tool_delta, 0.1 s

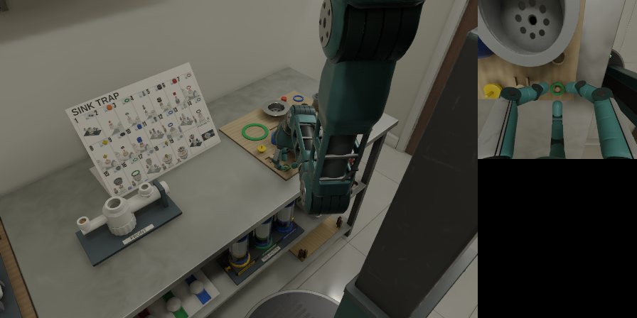R 141 745 786, 0 100 1, 19 1 -98, 32, tips 0 -25 152, 21 12 152, -21 12 153. Base. Camera 783, -1 68 73, 100 2 0

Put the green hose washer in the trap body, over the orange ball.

R500500508500500500501t500500500i500500500m500500500 B500500500
